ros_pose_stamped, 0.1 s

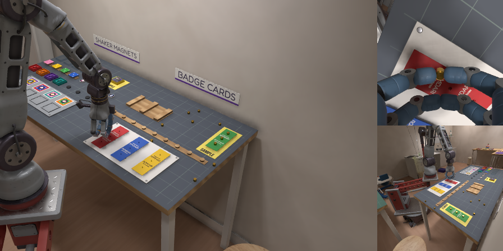R 535 -263 834, 1 0 -100, 96 -28 1, 7, tips 18 -11 130, 18 12 130, -18 6 130, -18 -6 130. Base. Camera -576 -355 1657, 80 -17 -58, -18 -98 5
pose: {position: {x: 0.5354, y: -0.2630, z: 0.8341}, orientation: {x: 0.800, y: 0.600, z: 0.003, w: 0.001}}
gripper: {position: 0.0066}
thumb: {thumb_x: 0.0183, thumb_y: -0.0109, thumb_z: 0.1300}
index: {index_x: 0.0184, index_y: 0.0117, index_z: 0.1301}
middle: {middle_x: -0.0184, middle_y: 0.0058, middle_z: 0.1301}
ring: {ring_x: -0.0184, ring_y: -0.0057, ring_z: 0.1300}
base: {forward: 0.0000, left: 0.0000, turn_left: 0.000}

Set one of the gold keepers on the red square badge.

pose: {position: {x: 0.5099, y: -0.2717, z: 0.8296}, orientation: {x: 0.810, y: 0.587, z: -0.001, w: 0.000}}
gripper: {position: 0.0000}
thumb: {thumb_x: 0.0183, thumb_y: -0.0032, thumb_z: 0.1258}
index: {index_x: 0.0184, index_y: -0.0009, index_z: 0.1225}
middle: {middle_x: -0.0184, middle_y: -0.0070, middle_z: 0.1217}
ring: {ring_x: -0.0184, ring_y: 0.0070, ring_z: 0.1217}
